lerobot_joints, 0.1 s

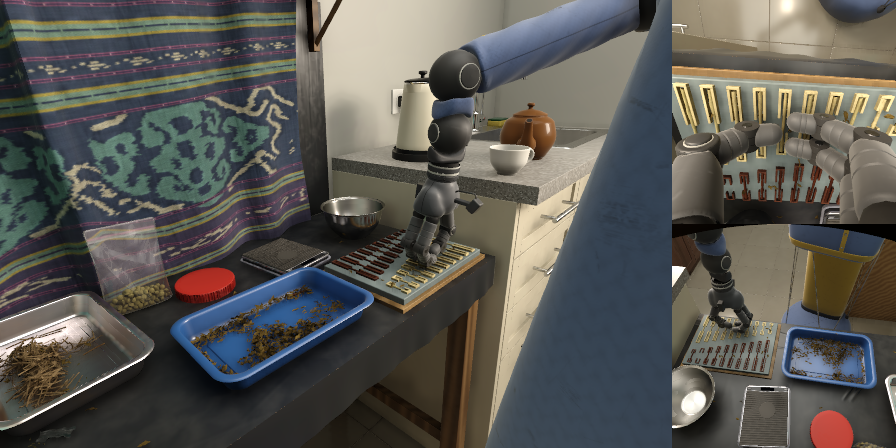R joints 105 46 -116 129 -69 -8 65, 612 -211 34, 12 3 -99, -27 96 0, 4, tips 0 -14 159, 15 13 160, -15 13 160. Torso joints 566. Base. Camera 49 311 385, 83 -45 -34, -49 -87 -4
{"j1.pos": 105.2, "j2.pos": 45.8, "j3.pos": -115.7, "j4.pos": 128.9, "j5.pos": -69.2, "j6.pos": -7.6, "j7.pos": 64.9, "grip.pos": 2, "thumb_x.pos": 0.0, "thumb_y.pos": -13.5, "thumb_z.pos": 159.1, "index_x.pos": 15.2, "index_y.pos": 12.8, "index_z.pos": 160.3, "middle_x.pos": -15.2, "middle_y.pos": 12.7, "middle_z.pos": 160.4, "t1.pos": 566.0, "forward.pos": 0.0, "left.pos": 0.0, "turn_left.pos": 0.0}

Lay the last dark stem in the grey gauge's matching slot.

{"j1.pos": 105.8, "j2.pos": 45.7, "j3.pos": -115.2, "j4.pos": 129.0, "j5.pos": -69.5, "j6.pos": -6.7, "j7.pos": 64.2, "grip.pos": 3, "thumb_x.pos": 0.0, "thumb_y.pos": -13.4, "thumb_z.pos": 159.1, "index_x.pos": 15.2, "index_y.pos": 12.9, "index_z.pos": 160.2, "middle_x.pos": -15.2, "middle_y.pos": 12.9, "middle_z.pos": 160.3, "t1.pos": 566.2, "forward.pos": 0.0, "left.pos": 0.0, "turn_left.pos": 0.0}
